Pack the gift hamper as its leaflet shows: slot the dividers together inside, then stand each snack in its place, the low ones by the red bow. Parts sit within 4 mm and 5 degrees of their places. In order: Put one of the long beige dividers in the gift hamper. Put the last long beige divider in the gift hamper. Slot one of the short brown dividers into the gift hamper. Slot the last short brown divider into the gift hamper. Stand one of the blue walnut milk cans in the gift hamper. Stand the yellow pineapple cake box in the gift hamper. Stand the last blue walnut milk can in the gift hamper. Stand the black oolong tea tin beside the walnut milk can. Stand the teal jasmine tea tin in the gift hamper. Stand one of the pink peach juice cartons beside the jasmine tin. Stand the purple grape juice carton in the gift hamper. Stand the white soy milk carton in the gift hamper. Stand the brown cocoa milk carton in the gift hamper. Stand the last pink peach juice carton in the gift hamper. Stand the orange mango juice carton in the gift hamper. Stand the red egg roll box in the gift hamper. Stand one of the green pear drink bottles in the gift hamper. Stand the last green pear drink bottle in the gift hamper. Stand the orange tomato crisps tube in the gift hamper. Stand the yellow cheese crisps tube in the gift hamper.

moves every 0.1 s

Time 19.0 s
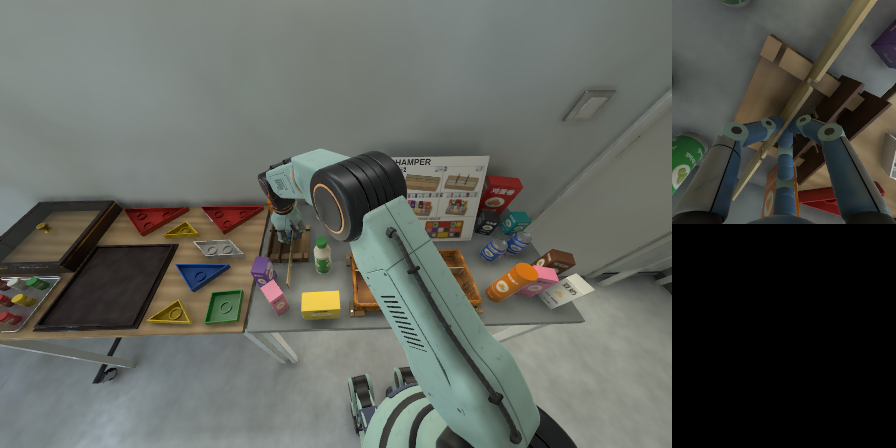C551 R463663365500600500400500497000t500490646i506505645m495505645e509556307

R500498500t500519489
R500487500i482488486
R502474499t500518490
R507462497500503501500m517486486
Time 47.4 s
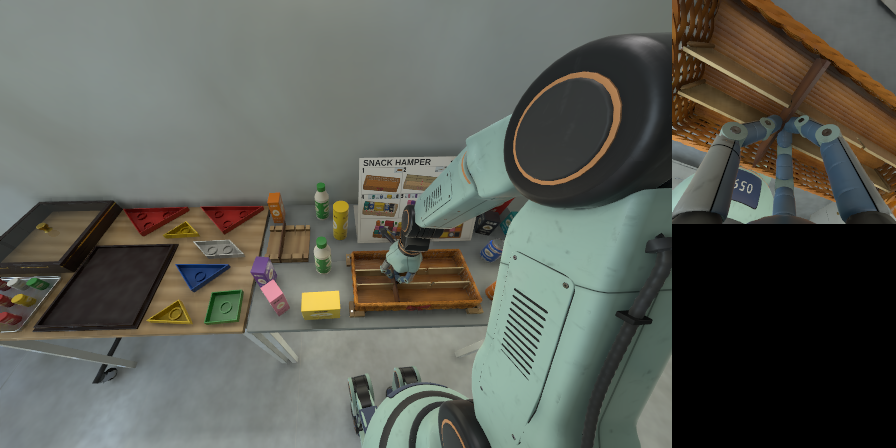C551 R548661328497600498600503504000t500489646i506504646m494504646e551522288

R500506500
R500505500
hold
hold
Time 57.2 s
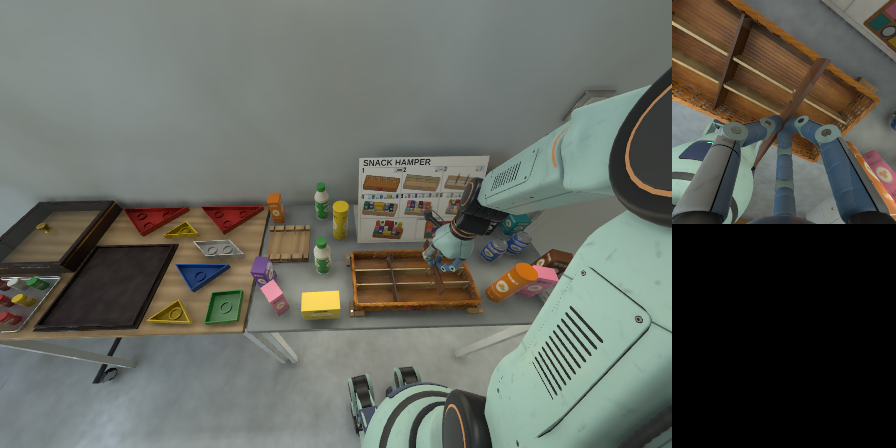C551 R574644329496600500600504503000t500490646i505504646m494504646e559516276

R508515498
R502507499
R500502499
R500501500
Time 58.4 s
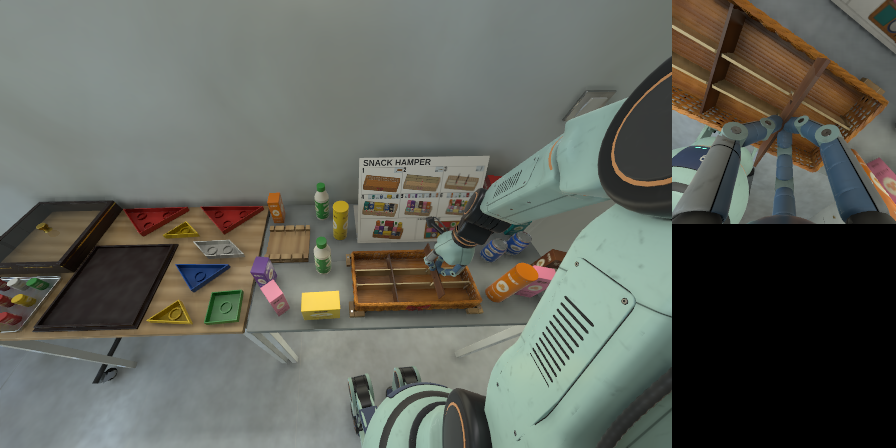C551 R575649329494600503600506503000t500490646i505504646m494504646e561517279

R500506499503500500500
R500504498
R500502498
R500503499497500501500
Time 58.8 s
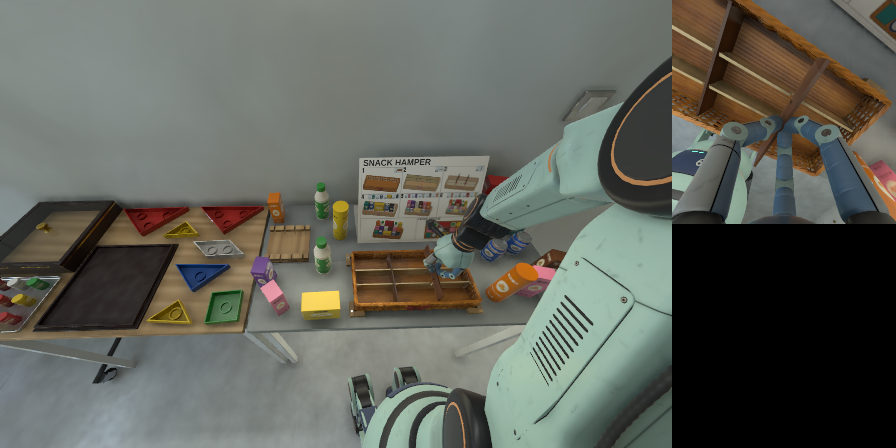C551 R575651328494600504600506503000t500490646i505504646m494504646e561517279

R500505501495500500500
R500507503496500500500
R500509503497500500500
R500510501
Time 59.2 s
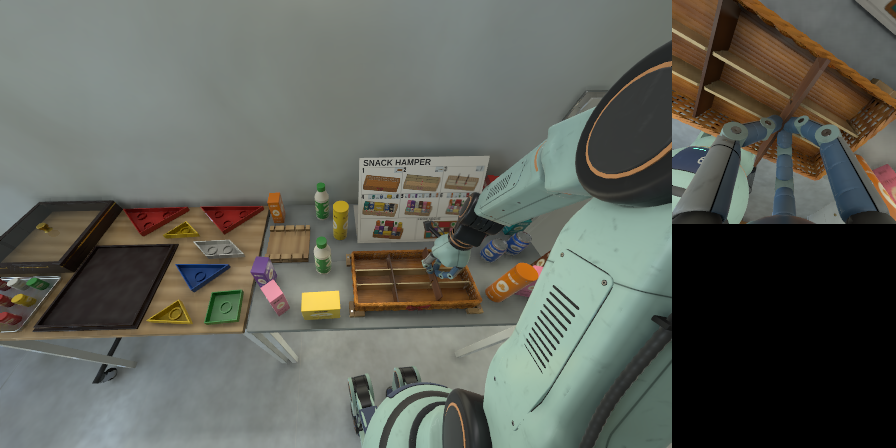C551 R576654329493600498600507503000t500490646i505504646m494504646e562520284

R500511500
R500513500
R500513500
R499512500
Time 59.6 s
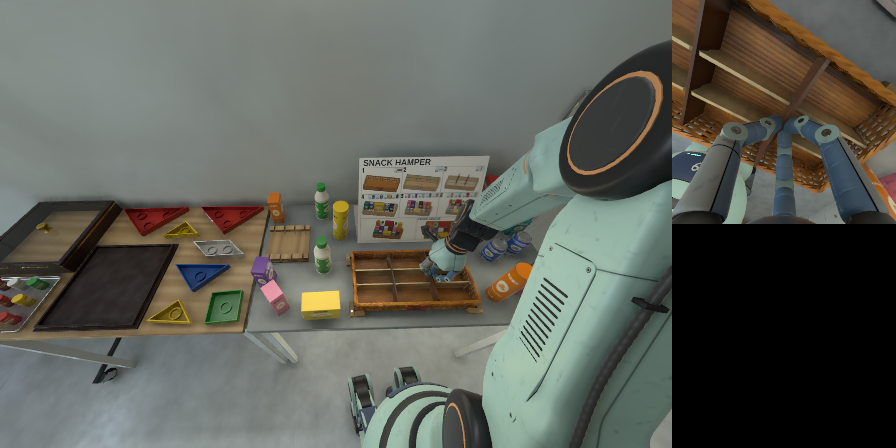C551 R575659329493600498600507503000t500490646i505504646m494504646e563523288

R500510500
R500506500
R500504500
hold
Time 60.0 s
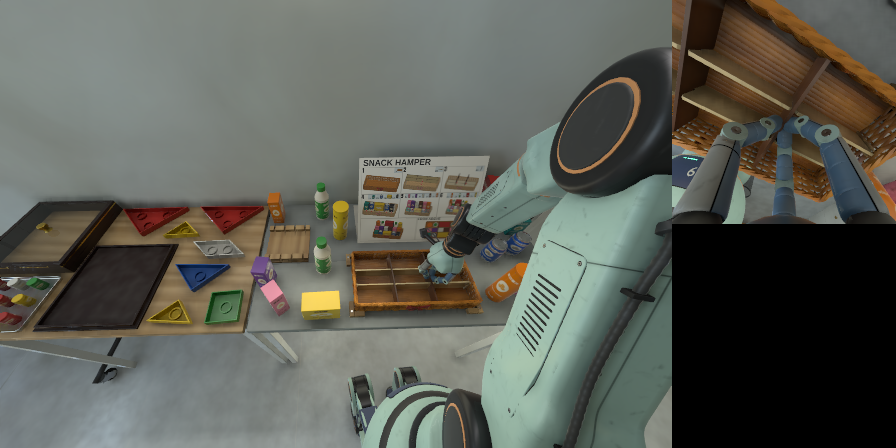C551 R575662329493600498600507503000t500490646i505504646m494504646e564524291

hold
hold
Rt500507497i493495496m507495496
Rt500499500i499500500m501500500
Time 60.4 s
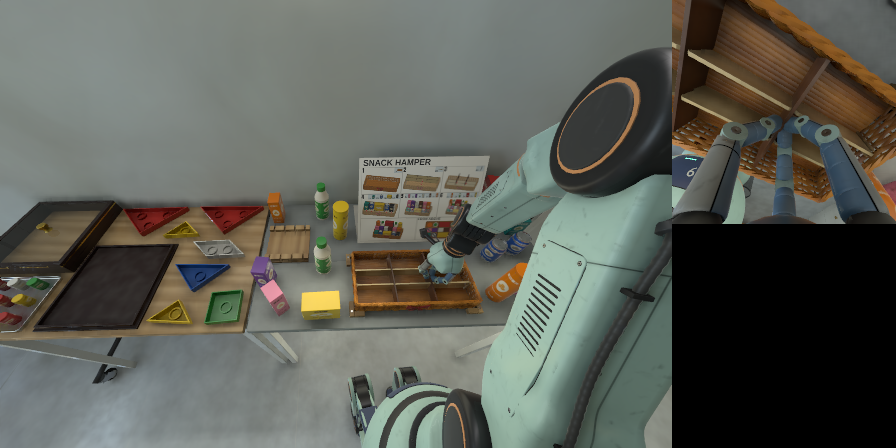C551 R575662329493600498600507503001t500489647i506505646m494505646e564524291

Rt500498500i502501500m498501500
Rt500497500i503502500m497502500
hold
Ri502501500
Ri502501500m497501500
Ri503501500
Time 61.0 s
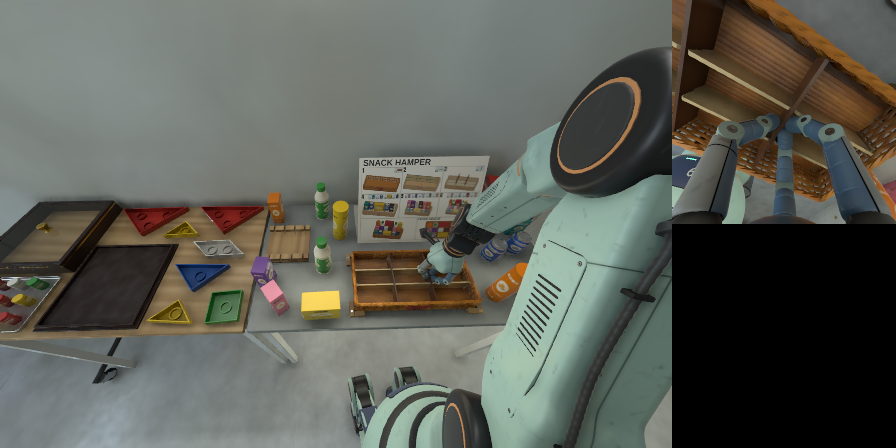C551 R575662329494600499600507503006t500486647i507506645m492506645e564524291

R500498500
R500493500m496501501
R500489500i503501501
R500489500
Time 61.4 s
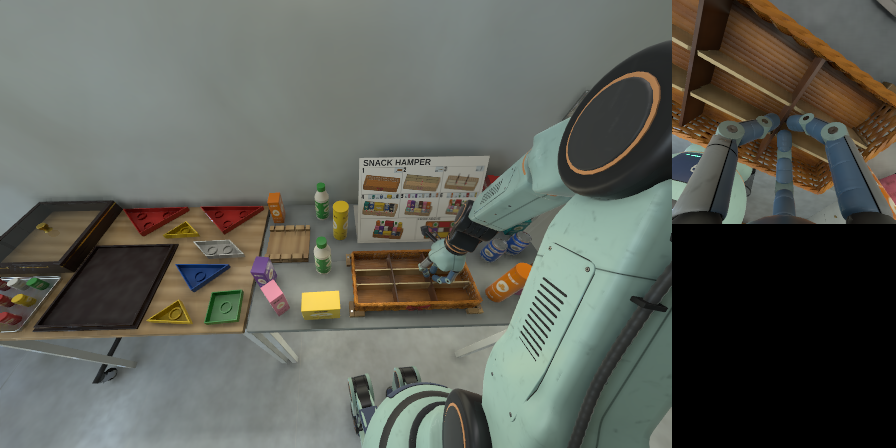C551 R575659329493600499600507503011t500486647i510507646m489507646e563523289

R500493500m499500501
hold
hold
R500500500i501500500
hold
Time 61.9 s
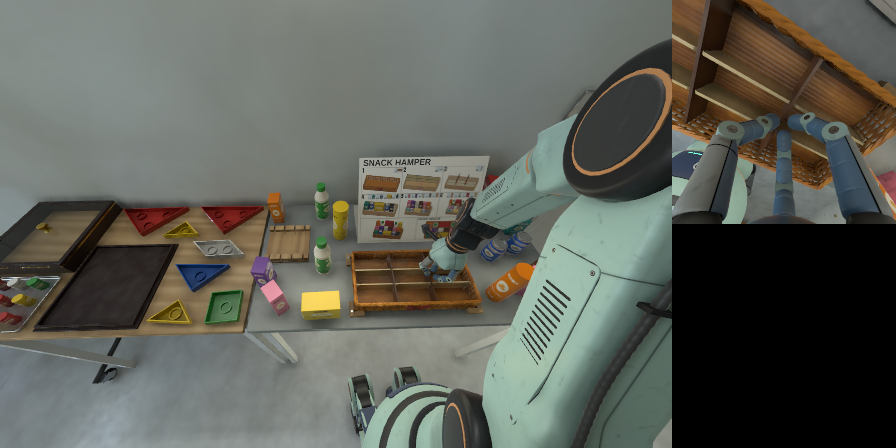C551 R575657329493600499600507503012t500486647i512507646m488507646e563522287

R505496502t500489499i511505500m490506500
R513490505500499500500t500477499i521511500m479512500
R525487509500498499500t500479500i520511500
R538488514500496499500t500486500
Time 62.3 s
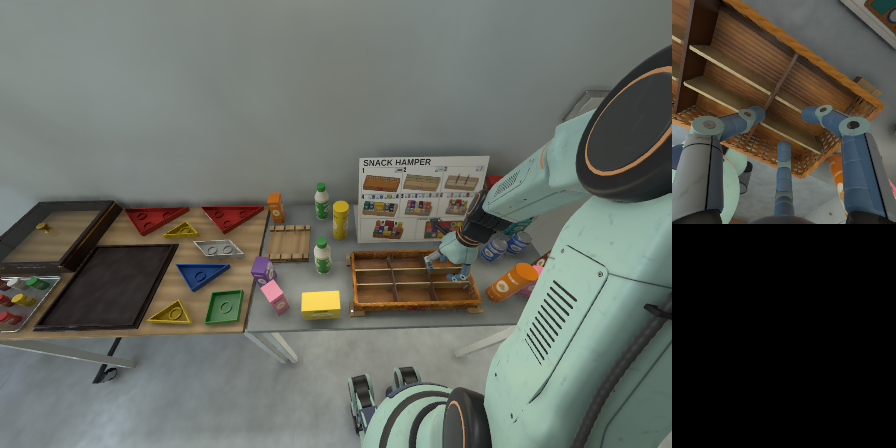C551 R583653332494600499600506505053t500465647i530517646m470517647e565521286

R545490517500495499500
R548490519500495498500
R548490519501495498500
R547490518501495498500
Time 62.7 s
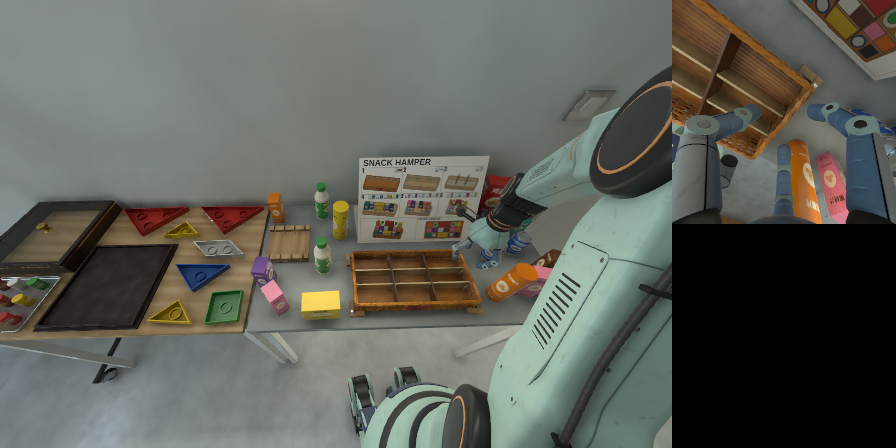C551 R604648341496600499599505513060t500462647i533519646m467519647e573525289

R547490517500495498500
R548490518500495498500
R546491518501496498500
R544492517501496498500
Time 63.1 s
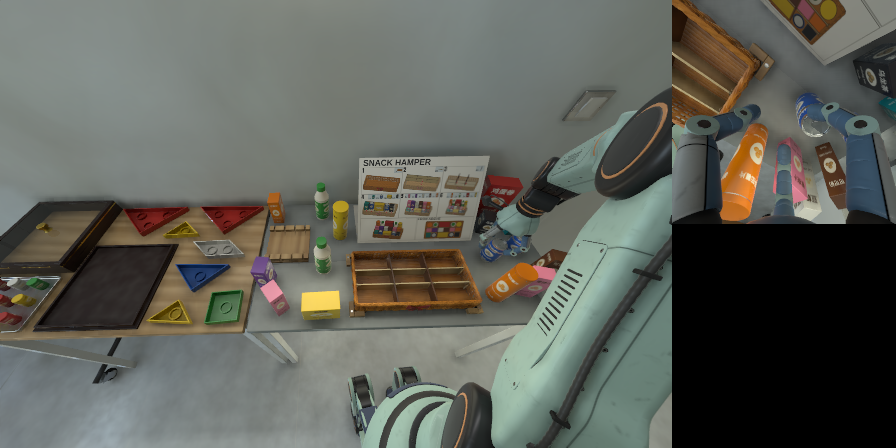C551 R625644349498600499598503520060t500462647i533519646m467519647e582531294

R535497513500496498500
R523506508
R510510504
R504506502
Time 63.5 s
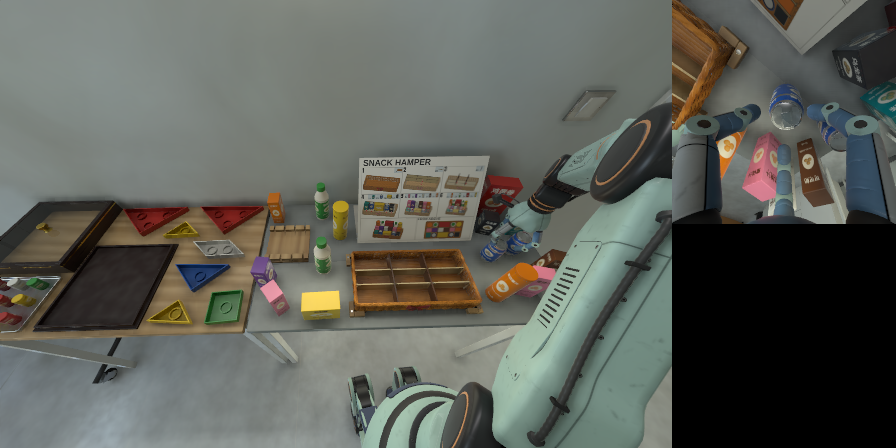C551 R634646352499600499597502523060t500462646i533519646m467519647e588536297

hold
hold
hold
R500510500
R500520501
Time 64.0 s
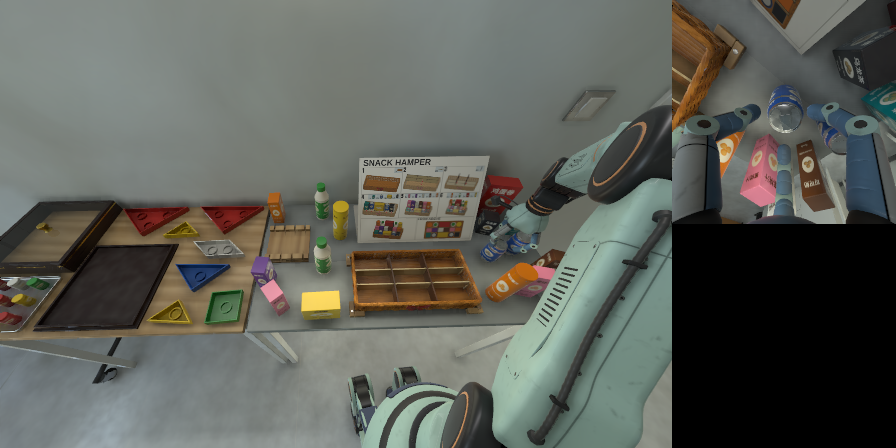C551 R634649352499600499597501523060t500462646i533519646m467519647e589537298

R500522501501499499500
R500519501
R499511500500500500500
hold
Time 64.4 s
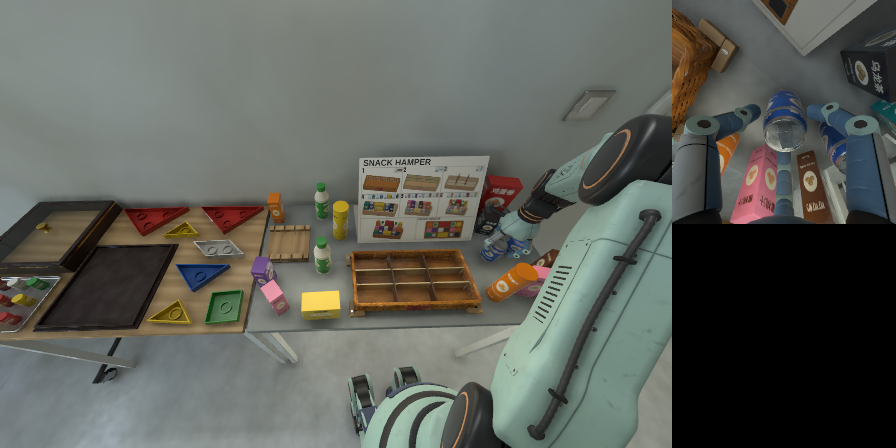C551 R634656353500600499597501523060t500462646i533519646m467519647e590540301

R500500500
hold
Rt500505500i496498500m504497500
hold
Rt500505500i496498500m504498500
Rt500505500i496498500m504498500
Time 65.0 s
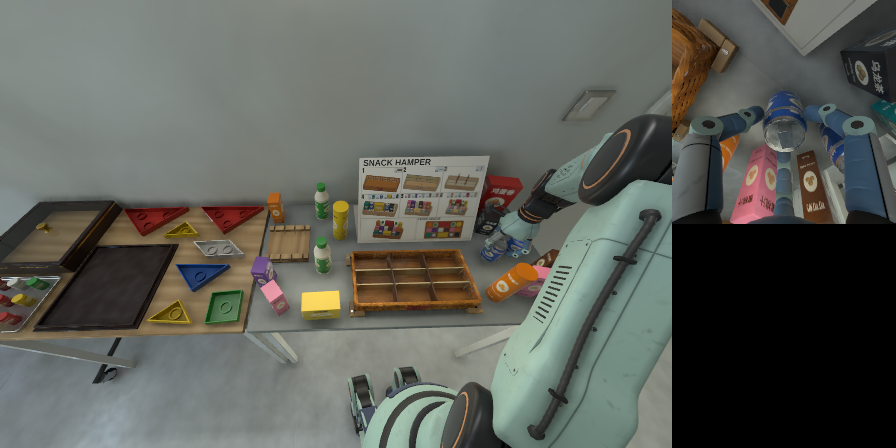C551 R634656353500600499597500523052t500466646i530517646m471517646e590540301

Rt500505500i496498500m504498500
Rt500500501i501500500m504498500
Rt500502499i497498499m503498499
Rt500508497i490494497m509495497
Rt500513495i483491494m515491494
Rt500514495i482490493m516491493
R499498500
R496489499i484490494
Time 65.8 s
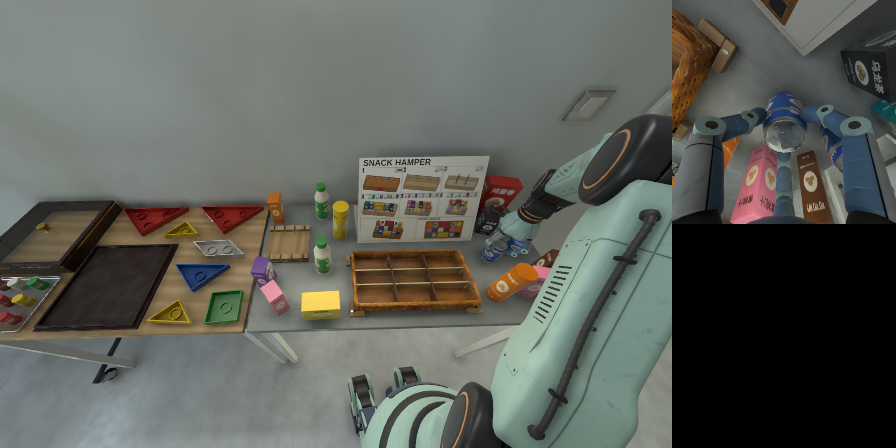C551 R634656353500600499597500523046t500469646i528516646m474515646e590540301

R491478496500499500500
R478472491500498500500
R466470487500497500500
R460470485500496500500
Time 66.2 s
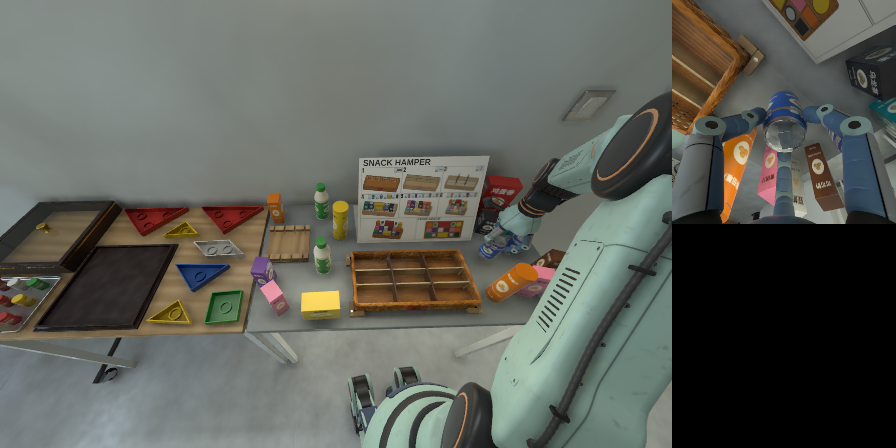C551 R624645349500600500597500526046t500469646i528516646m474515646e582531294

R459473484500496500500
R456480482499496500500
R454489482499496501500
R452494482499495501500
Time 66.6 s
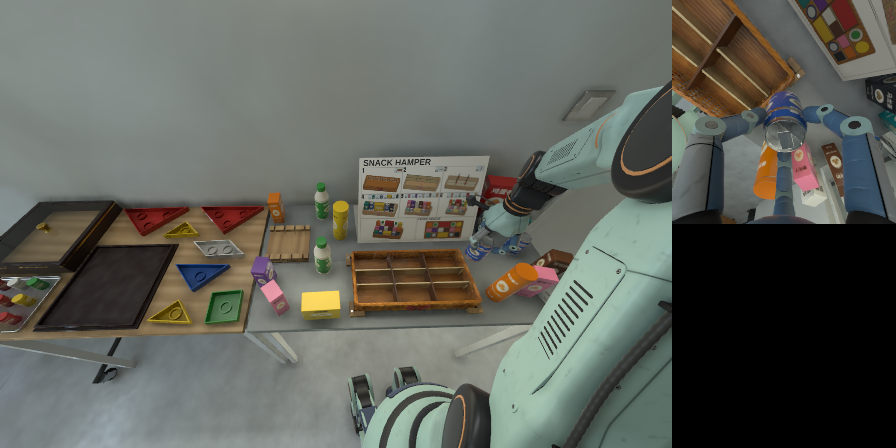C551 R606636341500600500595500532046t500469646i528516646m474515646e570520283

R452497481500495500500
R452498481500495500500
R452498481499495501500
R451498481499496501500
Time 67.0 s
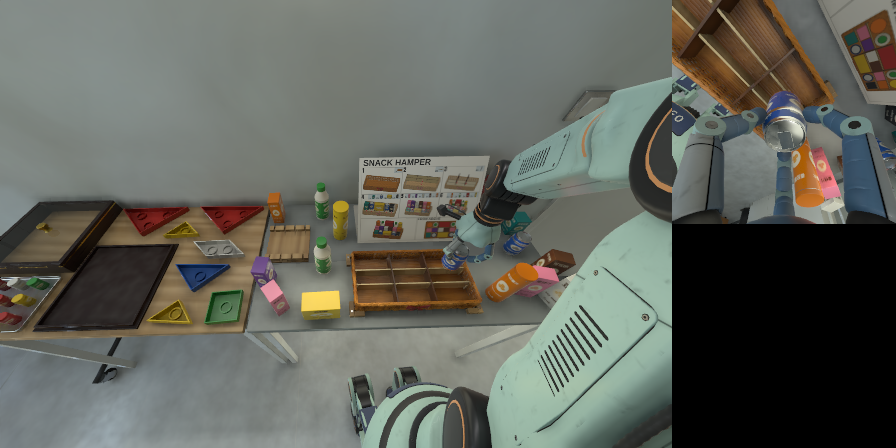C551 R584635332501600500592499539046t500469646i528516646m474515646e560515273

R451498481500496501500
R451498481500495501500
R451498481500495501500
R451498481499496501500
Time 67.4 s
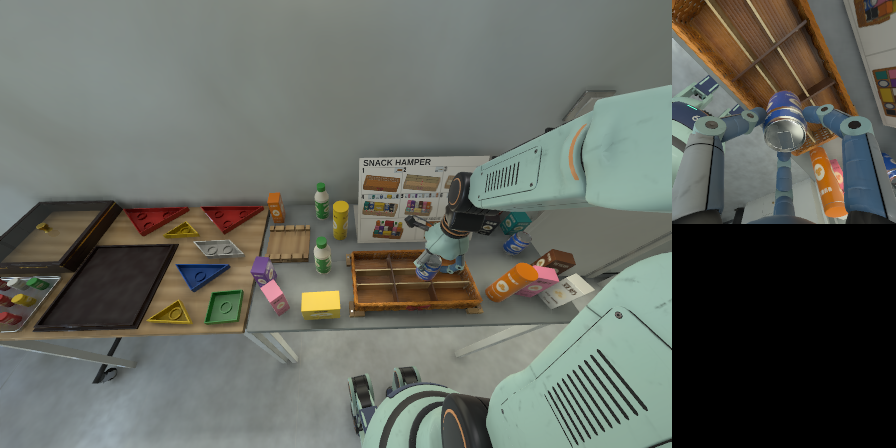C551 R563635324501600500589499546046t500469646i528516646m474515646e554511263

R451498481499496501500
R454499482500495501500
R458500484500496501500
R472507490499498501500
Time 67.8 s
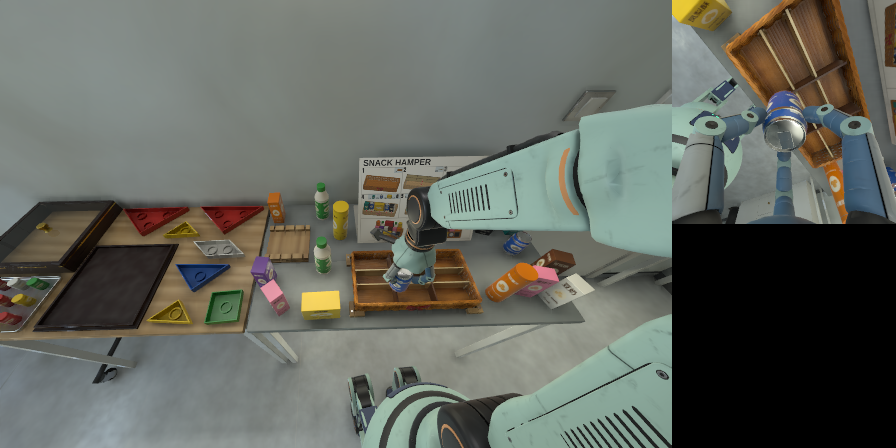C551 R543634315502600500586498551046t500469646i528516646m474515646e553510256

R486513496499499502500
R496510499i483491494m515490494
R499503500
hold
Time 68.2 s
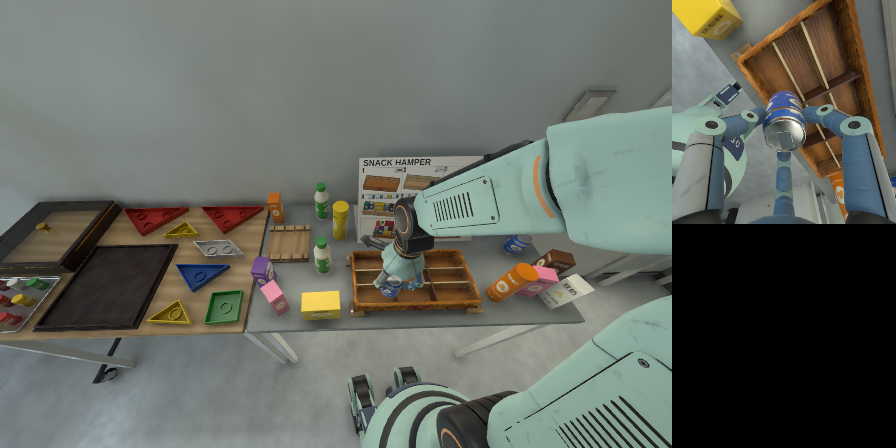C551 R540638314500600499585500552046t500469646i528516646m474515646e552510259

hold
hold
R498503500
R497506500
